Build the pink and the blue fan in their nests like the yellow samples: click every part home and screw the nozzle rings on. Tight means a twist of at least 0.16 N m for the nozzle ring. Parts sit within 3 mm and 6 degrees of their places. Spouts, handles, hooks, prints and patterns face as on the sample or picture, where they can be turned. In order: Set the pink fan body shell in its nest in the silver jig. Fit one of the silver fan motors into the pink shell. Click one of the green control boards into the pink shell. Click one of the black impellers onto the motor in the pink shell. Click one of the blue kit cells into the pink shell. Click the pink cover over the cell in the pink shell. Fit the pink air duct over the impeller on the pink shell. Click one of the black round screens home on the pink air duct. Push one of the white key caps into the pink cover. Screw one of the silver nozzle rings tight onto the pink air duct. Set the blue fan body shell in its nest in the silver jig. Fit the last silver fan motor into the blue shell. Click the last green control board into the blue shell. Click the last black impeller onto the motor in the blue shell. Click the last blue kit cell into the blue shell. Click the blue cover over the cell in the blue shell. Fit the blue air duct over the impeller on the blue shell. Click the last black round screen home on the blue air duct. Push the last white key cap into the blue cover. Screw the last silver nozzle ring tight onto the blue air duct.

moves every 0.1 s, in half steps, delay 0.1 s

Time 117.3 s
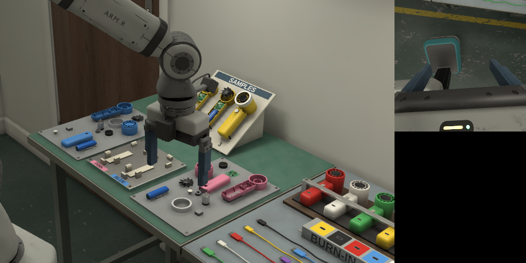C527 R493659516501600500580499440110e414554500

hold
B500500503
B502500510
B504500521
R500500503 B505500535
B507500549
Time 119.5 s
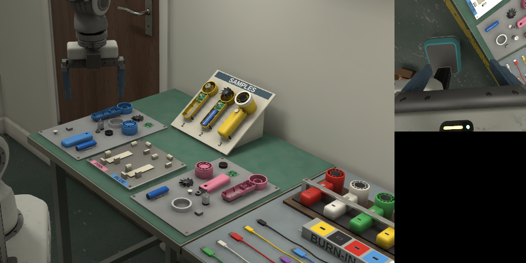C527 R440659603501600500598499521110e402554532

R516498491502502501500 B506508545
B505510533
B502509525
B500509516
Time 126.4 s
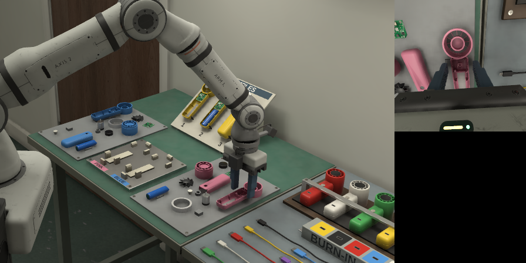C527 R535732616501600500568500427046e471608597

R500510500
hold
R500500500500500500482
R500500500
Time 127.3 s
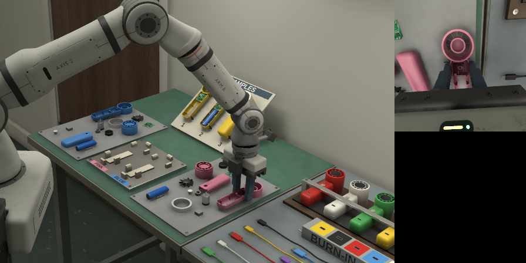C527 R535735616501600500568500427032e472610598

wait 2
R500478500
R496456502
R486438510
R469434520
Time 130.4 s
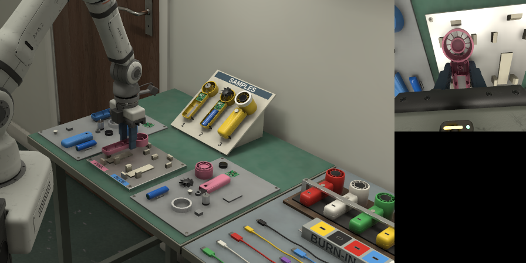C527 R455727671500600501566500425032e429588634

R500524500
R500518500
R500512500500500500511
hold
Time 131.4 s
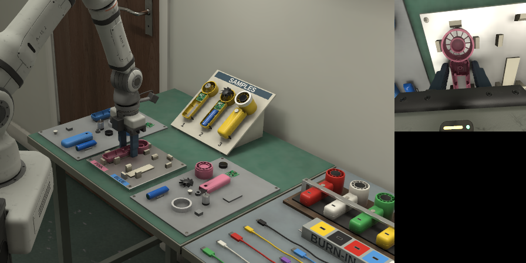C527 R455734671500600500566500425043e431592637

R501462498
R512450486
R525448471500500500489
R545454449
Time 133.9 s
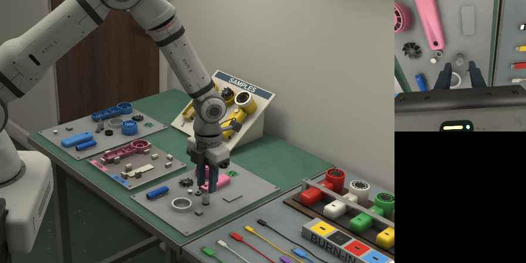C527 R511724609501600500566500425032e459590594

R500530500
R500528500
R500518500
R500510500
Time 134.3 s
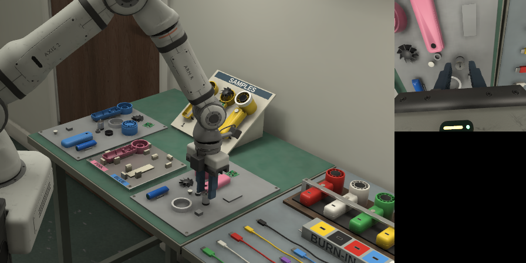C527 R511730609501600500566500425032e462593595

hold
hold
R500498500500500500468
hold
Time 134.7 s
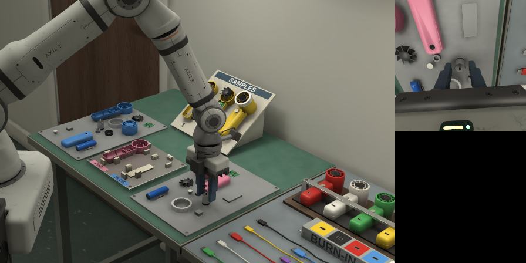C527 R511731609501600500566500425032e463594595

hold
hold
hold
hold
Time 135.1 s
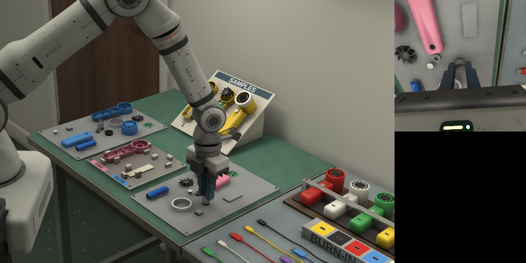C527 R511731609501600500566500425018e462594595

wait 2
R500490500
R498482503
R490478515
R477480533
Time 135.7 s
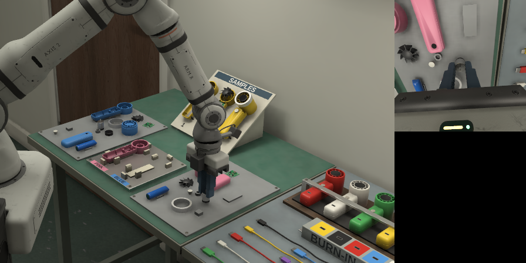C527 R510728610501600500566500425018e461593595

R461478556
R446480574
R438480586
R434484591
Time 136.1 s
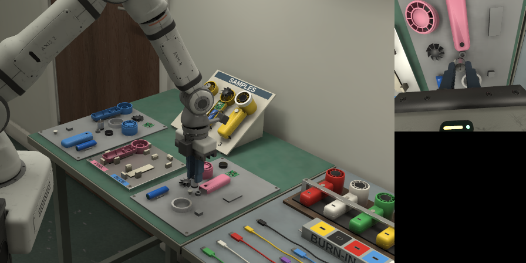C527 R501724623501600500566499425018e456588601

R436484592
R436486592
R433488592
R433490592
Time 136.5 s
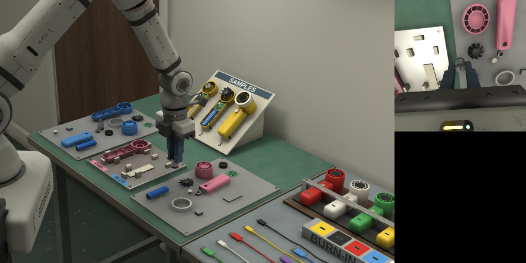C527 R488721642501600500566499425018e447585612

R435492594
R436494592
R436496592
R437500587
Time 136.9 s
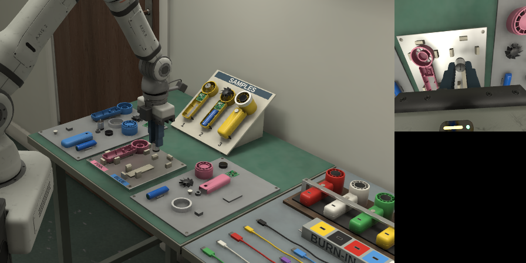C527 R474720662501600500566500425018e437585623

R446506574
R460510557
R476512534
R489512516
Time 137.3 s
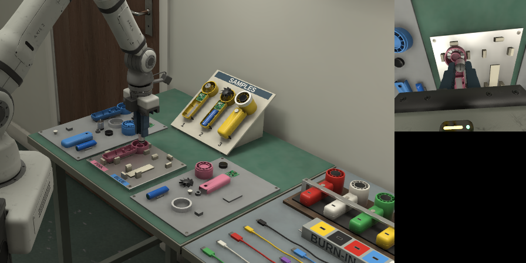C527 R464721677501600500566500425018e431587632

R497508505
R499502502
hold
hold
R501508498
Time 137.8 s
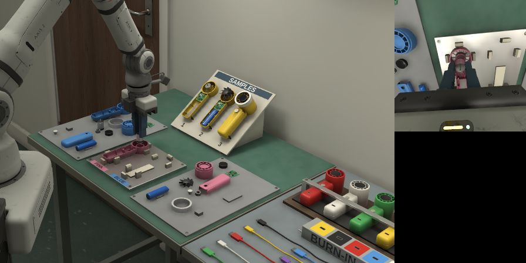C527 R463722678501600501566500425018e430589634

R501518498
R500520500
R500516500
R500514500
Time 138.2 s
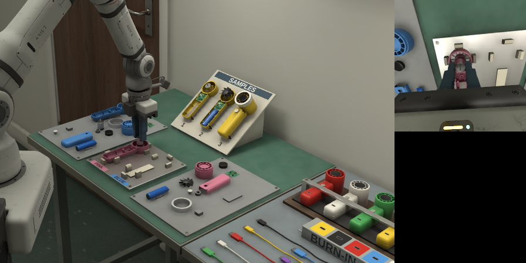C527 R463726678500600501566500425018e431590635

R500514500
R500516500
R500520500
R500520500
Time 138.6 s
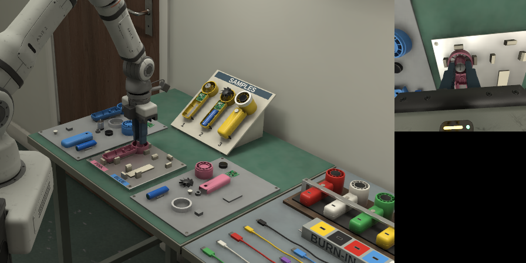C527 R463728678501600501566500425018e432592636

R500518500
R498518499
hold
hold
R500510497
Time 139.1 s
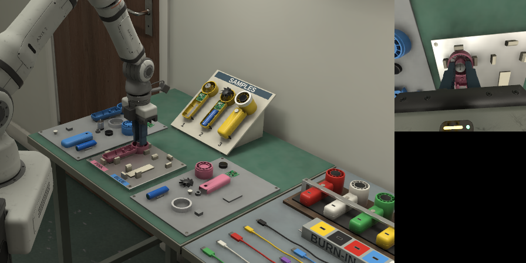C527 R463729678501600501566500425018e432593637

R500502497
hold
R500500497499500502511
hold
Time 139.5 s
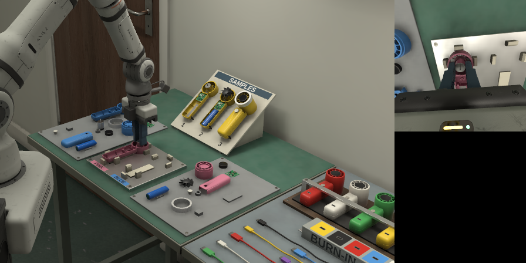C527 R463729678501600501566500425018e432593636

hold
hold
hold
hold
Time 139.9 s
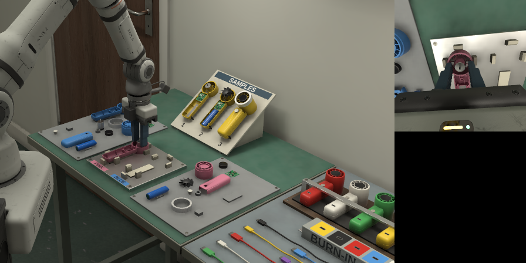C527 R463729678500600501566500425029e432593636

hold
hold
R500484500
R503466500
R519462494
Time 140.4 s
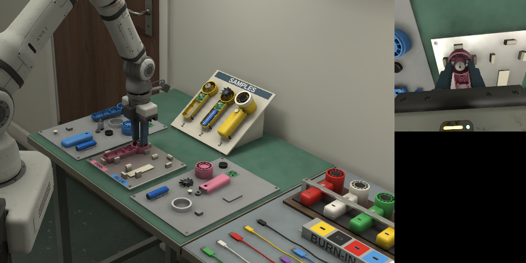C527 R463728678500600500566500425029e432592636

R540472481500500500512
R569484470
R589492460
R601500453500498500500
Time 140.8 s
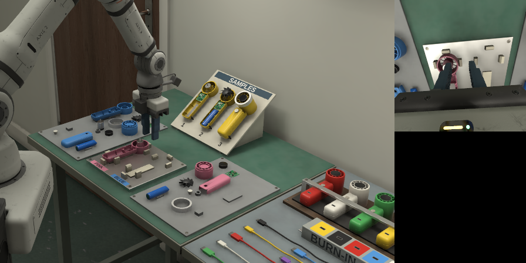C527 R473721673500600501566500425036e435589631

R606504452
R606508452
R604510453
R604514453
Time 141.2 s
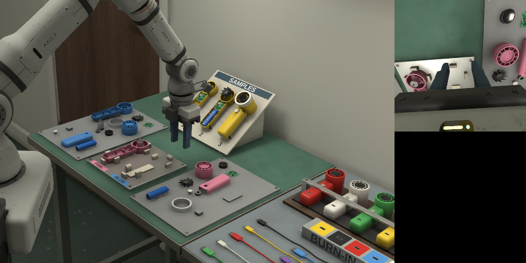C527 R496722663500600501567501426041e446594624

R604516453
R602522454500498497500
R599524457
R582526462
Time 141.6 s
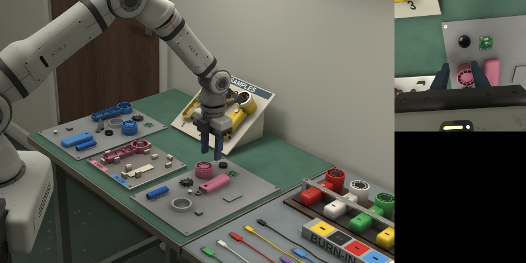C527 R517726653500600500568500426041e458602618

R564526471
R537522485
R516516494
R504508498
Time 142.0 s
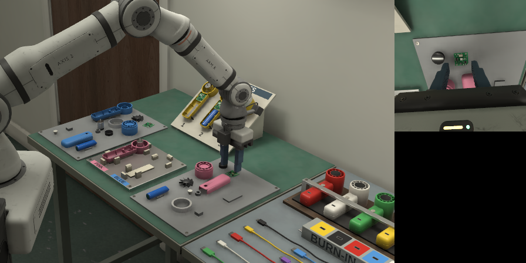C527 R529731648501600500568500426041e466612615

R501504498
hold
hold
R499510502500500500496
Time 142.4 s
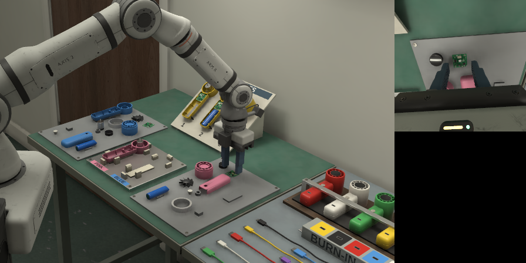C527 R529732648501600500568500426041e466613615

R499520502
R500520500
R500514500
R500508500
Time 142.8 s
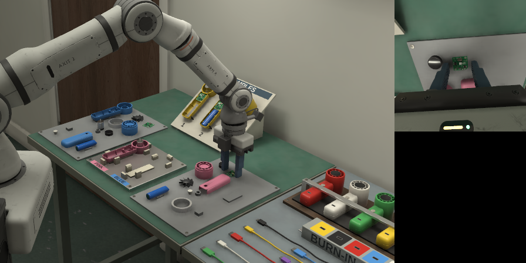C527 R529735648501600500568500426041e467615615

R500506500
hold
R498502499500500500487
hold
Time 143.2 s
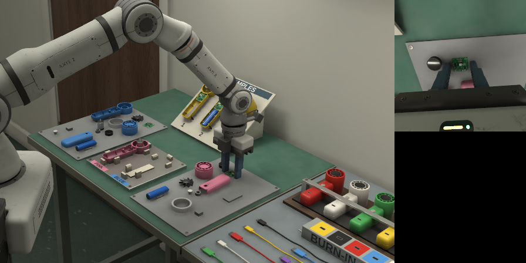C527 R529736648501600500568500426033e467616615

hold
R501502498
R501502498500500500495
hold
R500502500
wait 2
R500488500
R497472500
